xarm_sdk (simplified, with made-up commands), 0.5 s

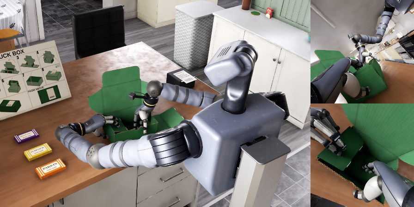R 530 30 984, -45 19 -87, 89 0 -46, 77, tips 18 13 125, 22 106 124, 4 104 125, -12 104 122, -28 103 103. L 579 157 997, -5 -76 -64, 5 64 -76, 54, tips 15 -13 124, 24 -82 125, 6 -82 125, -10 -41 62, -22 -40 56. Base. Camera -671 803 2129, 67 -47 -57, -54 -84 6
right.set_servo_cartesian([530.3, 30.3, 984.4, -152.3, -9.6, 85.0])
right.set_gripper_position(683)
right.move_thumb(18.5, 12.7, 124.5)
right.move_index(21.5, 106.1, 124.0)
right.move_middle(3.8, 103.5, 125.1)
right.move_ring(-12.2, 103.9, 122.0)
right.move_little(-27.9, 103.1, 102.9)
left.set_servo_cartesian([579.2, 156.8, 997.0, -130.1, 0.2, 176.0])
left.set_gripper_position(477)
left.move_thumb(14.8, -13.4, 124.1)
left.move_index(24.3, -82.2, 125.2)
left.move_middle(6.2, -82.4, 124.8)
left.move_ring(-9.5, -40.6, 61.9)
left.move_little(-21.6, -40.0, 56.0)
base.move(0.0, 0.0, 0.0)

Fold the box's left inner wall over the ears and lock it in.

right.set_servo_cartesian([529.3, 29.6, 972.9, -149.9, -10.0, 84.8])
right.set_gripper_position(714)
right.move_thumb(18.4, 13.0, 124.6)
right.move_index(21.5, 106.3, 123.9)
right.move_middle(3.9, 110.3, 124.4)
right.move_ring(-13.1, 110.8, 120.3)
right.move_little(-28.1, 104.8, 102.6)
left.set_servo_cartesian([581.5, 155.0, 979.4, -144.1, 0.2, 176.1])
left.set_gripper_position(400)
left.move_thumb(14.7, -12.4, 124.1)
left.move_index(22.7, -81.1, 125.2)
left.move_middle(6.2, -84.3, 125.7)
left.move_ring(-9.8, -40.6, 67.1)
left.move_little(-20.6, -39.0, 59.0)
